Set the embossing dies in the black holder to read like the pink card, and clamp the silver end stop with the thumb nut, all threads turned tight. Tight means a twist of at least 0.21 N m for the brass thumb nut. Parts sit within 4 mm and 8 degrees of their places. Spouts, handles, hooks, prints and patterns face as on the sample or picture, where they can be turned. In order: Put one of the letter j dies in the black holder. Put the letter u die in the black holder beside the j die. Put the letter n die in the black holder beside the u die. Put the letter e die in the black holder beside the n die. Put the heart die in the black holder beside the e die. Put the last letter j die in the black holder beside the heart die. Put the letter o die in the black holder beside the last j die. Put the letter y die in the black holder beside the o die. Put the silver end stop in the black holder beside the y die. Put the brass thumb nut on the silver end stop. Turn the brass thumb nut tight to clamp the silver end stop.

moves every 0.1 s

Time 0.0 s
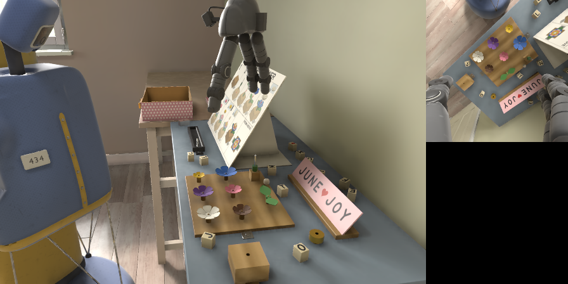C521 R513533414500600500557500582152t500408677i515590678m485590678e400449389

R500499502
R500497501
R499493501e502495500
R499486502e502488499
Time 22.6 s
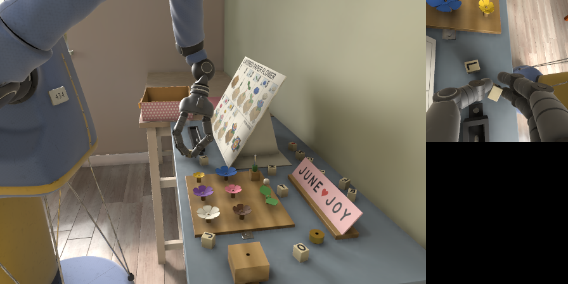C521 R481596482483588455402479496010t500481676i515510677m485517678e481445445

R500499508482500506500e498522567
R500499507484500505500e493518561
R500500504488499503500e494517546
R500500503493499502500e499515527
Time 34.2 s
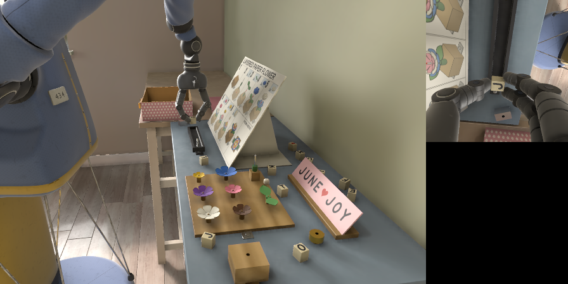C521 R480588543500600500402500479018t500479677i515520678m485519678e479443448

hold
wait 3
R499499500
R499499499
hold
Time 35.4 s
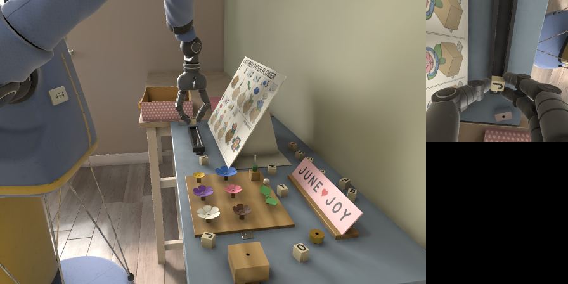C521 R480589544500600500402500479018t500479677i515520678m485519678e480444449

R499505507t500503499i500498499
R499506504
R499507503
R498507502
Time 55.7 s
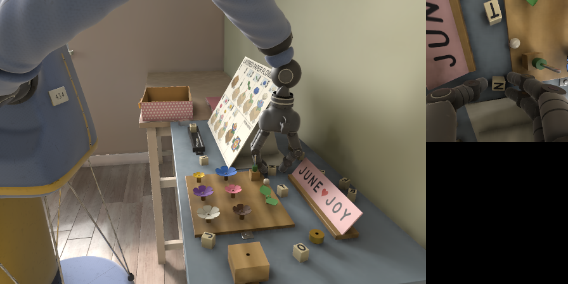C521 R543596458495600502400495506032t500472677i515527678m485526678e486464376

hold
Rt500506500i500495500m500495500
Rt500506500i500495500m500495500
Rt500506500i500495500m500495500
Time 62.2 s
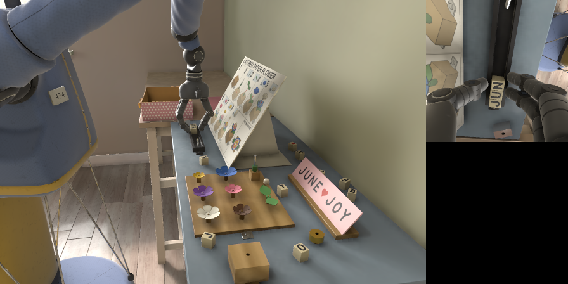C521 R481595537498600501402498478031t500472677i515527678m485526678e489455439

R499489501i500499500e494491500
R499481501500500499500
R500474499500501498500
R503470492500503498500
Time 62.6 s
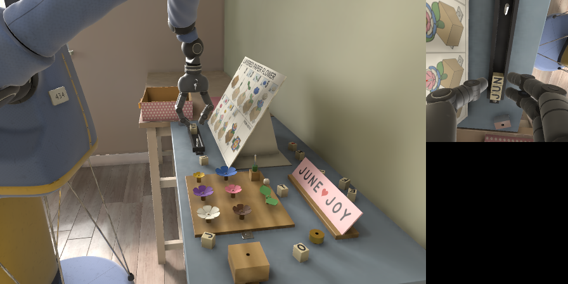C521 R481587536500600501402500479032t500472677i515527678m485526678e486450437

R506469483500507498500
R511472470500513498500
R515475457500517498500e493488452
R518483448501521498500e494493445
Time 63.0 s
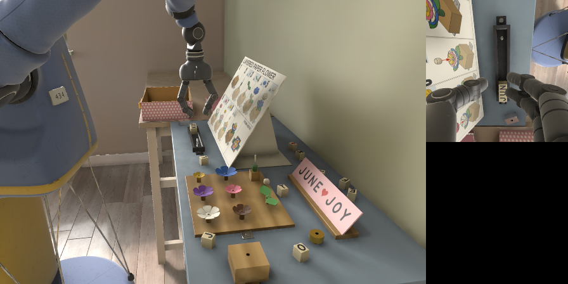C521 R486575523503600502400503497032t500472677i515527678m485526678e482443421

R520490444501523498500e495499442
R521496443501524498500e495504443
R522499444501524498500e494506445
R523499444501524498500e492508446
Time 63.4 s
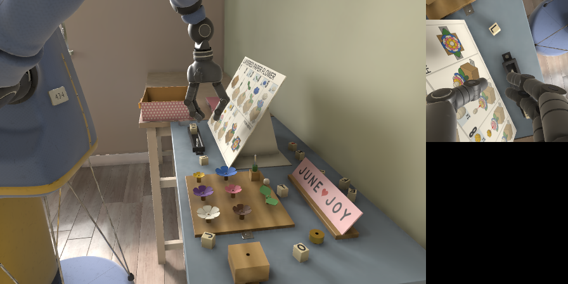C521 R496572498507600503406506533032t500472677i515527678m485526678e479444395

R524499444501524498500e490509446
R525499445502524498500e488511448
R526499445502524498500e487512450
R527499446502524498500e486513453
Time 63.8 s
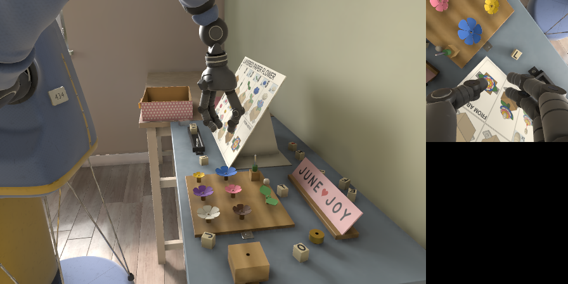C521 R508572472511599503425506566032t500472677i515527678m485526678e473448370

R529499448502524499500e486514456
R532500449502524499500e486515460
R534499450502524499500e487516463
R536499452502523499500e489516468
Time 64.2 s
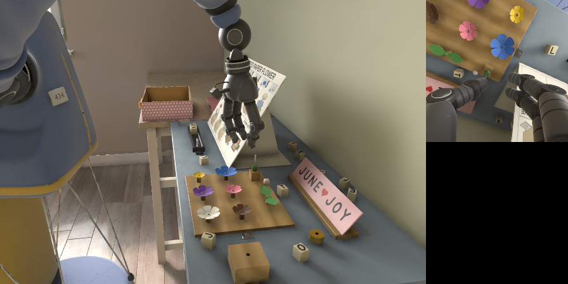C521 R523572449513599504454503589032t500472677i515527678m485526678e467455351

R539499455503523499500e492515474
R543499459503524499500e497515482
R547499463502524500500e503514491
R552499471502524500500e509514500
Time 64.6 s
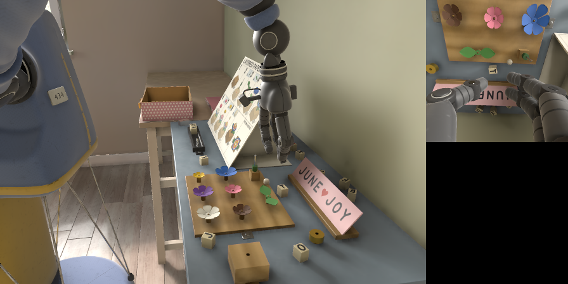C521 R539572431514599504485498599032t500472677i515527678m485526678e465461343

R556499478502524500500e516513509
R559503486502524500500e523514517
R559509494503523499500e528517523
R554516501502520499500e530520526
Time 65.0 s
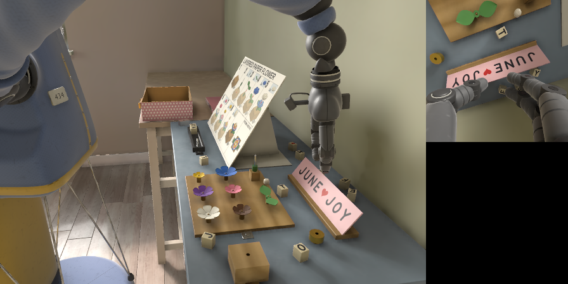C521 R568575421513599504526493596032t500472677i515527678m485526678e474467350

R546519505502517499500e529522526
R533521507501511498500
R519521506500506498500
R508515505
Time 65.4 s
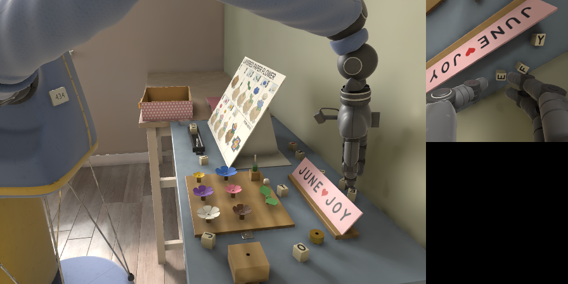C521 R583583422514599503543491590032t500472677i515527678m485526678e483475358

R503510505
hold
hold
R499498501
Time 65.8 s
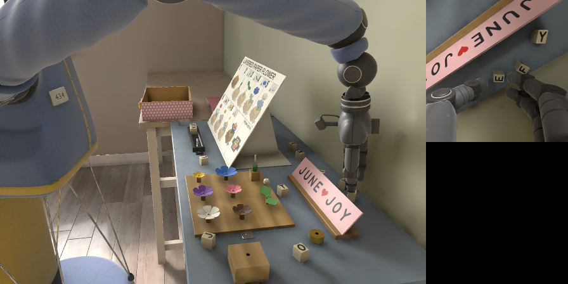C521 R585588423515599503544490589032t500472677i515527678m485526678e485477359

hold
R499499501
R500502502
R500505503500501500500
R500509503
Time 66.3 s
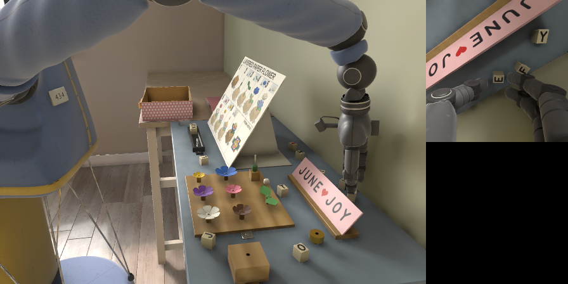C521 R585589424515599503544490589032t500472677i515527678m485526678e485478359

R501511502
R501512502
R501510502
R500506501e503505502
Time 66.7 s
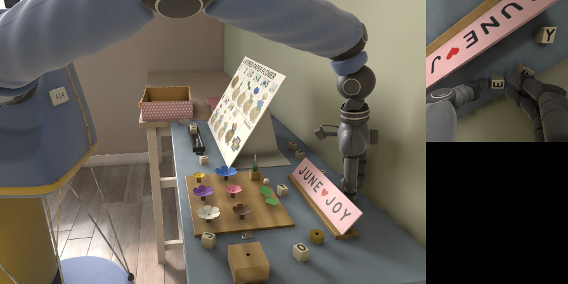C521 R586595424515599503545490589032t500472677i515527678m485526678e487481360

R500503501e502503502
hold
hold
hold
Rt500506500i500496501m500495500
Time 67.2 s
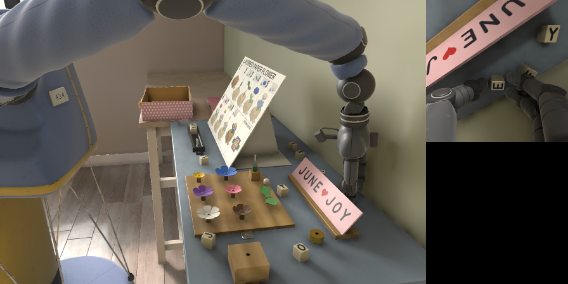C521 R586596424515599503544490589032t500472677i515527678m485526678e487481360

hold
Rt500506500i500495500m500495500
Rt500506500i500494500m500494500
Rt500506500i500494500m500494500
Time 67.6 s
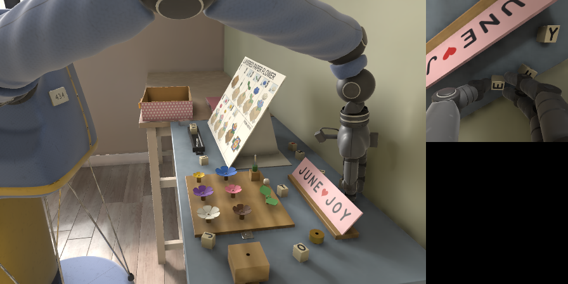C521 R586596424515599503544490589020t500479677i515521678m485521679e487481360

Rt500501499i500494499m500499499
Rt500504499i500498499m500497499
Rt500507497i500496498m500495498
Ri500497499
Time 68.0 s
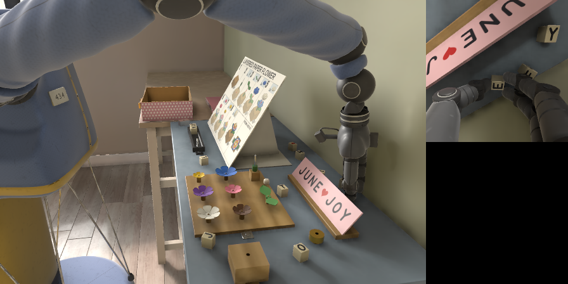C521 R586596424515599503545490589018t500480677i515520678m485521679e487481360

Rt500505498i500497499m500496499
hold
hold
R498493500
R497487500
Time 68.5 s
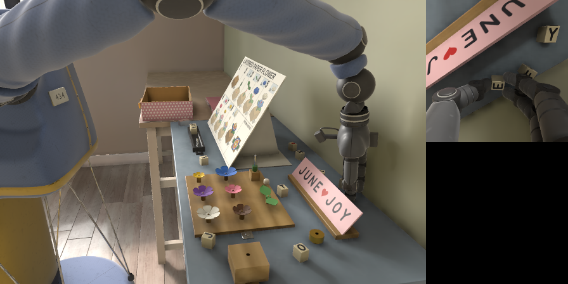C521 R586595424515599503545490589018t500480677i515520679m485521679e487481360

R496479501
R493472501
R485467502500497500500e490483496
R477465504499492500500e486478494
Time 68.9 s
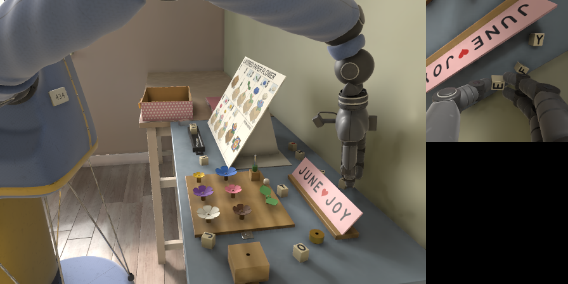C521 R582584424515599504543490590018t500480677i515520679m485521679e483475358

R464464508498486501500e483477491
R453466513497481502500t500505498m500495498e480476489
R445472516497477503500t500506498e480478489
R441479520497474503500i500496498m500494498e481481490
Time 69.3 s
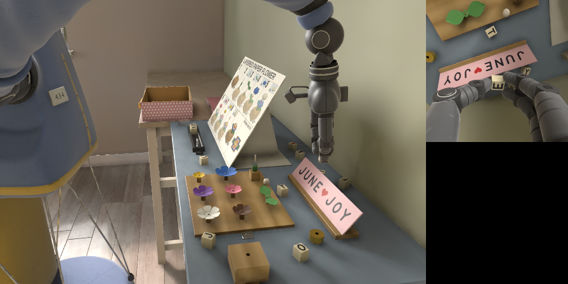C521 R566572428514599504521493597018t500480677i515520679m485520678e473463352

R441487523498473504500e485485493
R441494526499473505500e489489496
R442497529499473505500e493491500
R444499532499473505500e498493504
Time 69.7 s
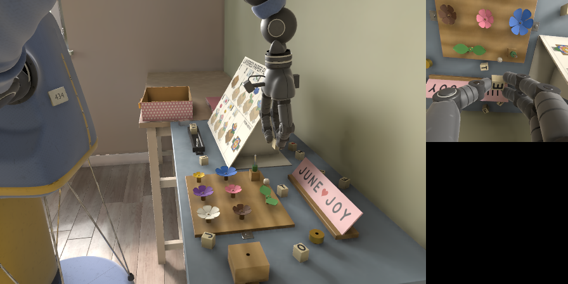C521 R537567440507600505476497597017t500480677i515520678m485520678e467456350

R446499537500473505500e502493509
R449499541501473505500e505493514
R453499545501474505500e508493520
R456499549502473505500e512494525
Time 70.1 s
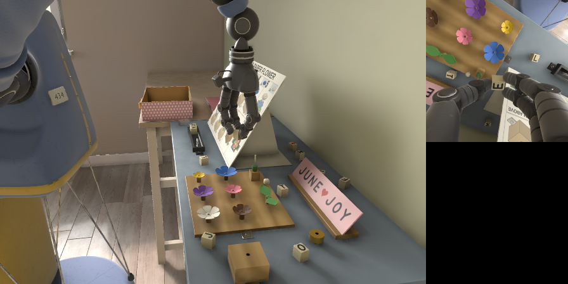C521 R514567457499600506440495580017t500480677i515520678m485520678e468451357

R460499553502473504500e515495530
R464499556503473503500e517496535
R468500559503473503500e518496540
R472500561503473502500e518496545
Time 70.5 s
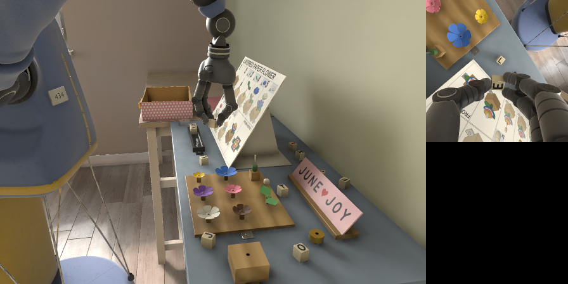C521 R498567480492599506413490548017t500480677i515520678m485520678e475447374

R476501563504474501500e517498549
R478502564504474500500e517499552
R480508565504473499500e517502556
R483516565504474498500e517507559
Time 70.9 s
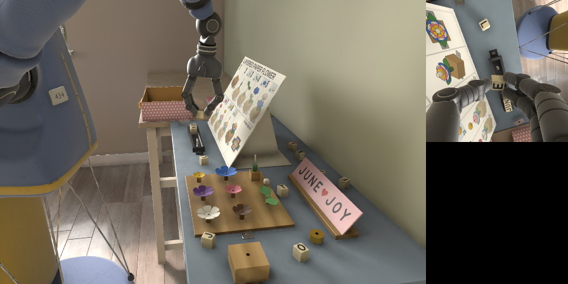C521 R490568504490599506402489515017t500480677i515520678m485520678e481445398

R485523559503477499500e517512556
R487527550503481499500e515515549
R490527535503487499500e513516534
R493525521502493499500
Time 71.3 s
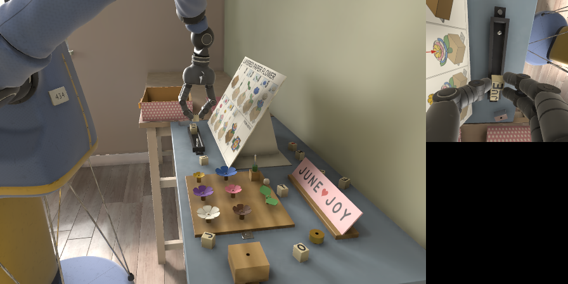C521 R483580528489599506402491481017t500480677i515519678m485520678e487450421

R496519510
R497513504
R499506502501500500500
hold
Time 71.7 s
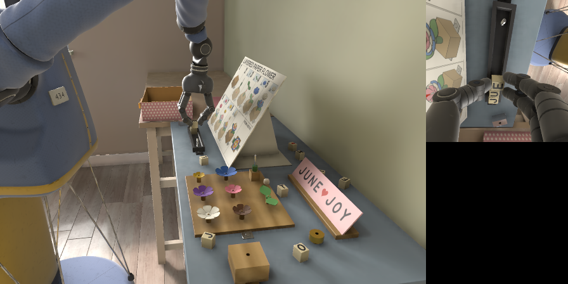C521 R482587531489599507403491478017t500480677i515519678m485520678e490454424

R499499501
hold
hold
R499500501i500497499m500495498
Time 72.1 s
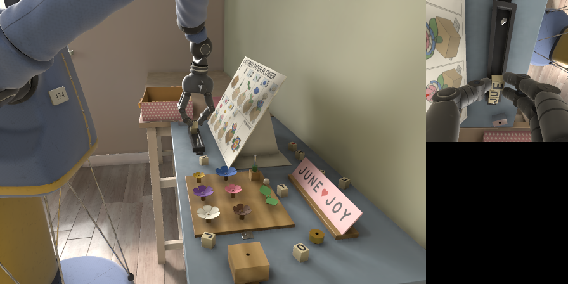C521 R482587531489599508403491478017t500480677i515520678m485520678e490454424

R499502502t500505499m500496499
R498504502i500498500
R498505502
R499506502
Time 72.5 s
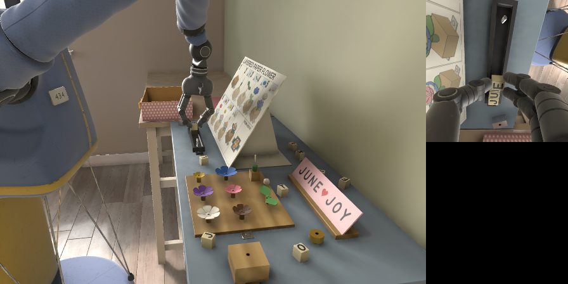C521 R482589531489599508403491478018t500480677i515520679m485521678e491455425

R499508502t500504498
R499508502m500496499
R499507502
R499506501
